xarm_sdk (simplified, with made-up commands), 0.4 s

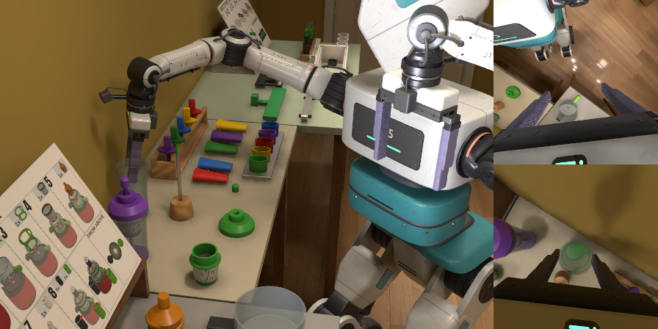R 560 -453 893, 19 -9 -98, -40 -91 0, 80. L 314 201 1108, 0 0 -100, 0 100 0, 128. Base. Camera 1133 820 1663, -52 -70 -49, -80 60 -1
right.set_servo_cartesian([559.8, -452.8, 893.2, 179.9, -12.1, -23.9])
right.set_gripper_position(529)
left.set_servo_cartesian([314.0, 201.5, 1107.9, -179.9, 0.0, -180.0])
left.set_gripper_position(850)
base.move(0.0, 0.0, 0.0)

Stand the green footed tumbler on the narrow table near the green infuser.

right.set_servo_cartesian([559.3, -445.7, 918.6, 180.0, -12.1, -23.9])
right.set_gripper_position(485)
base.move(-0.2, 0.0, 0.0)
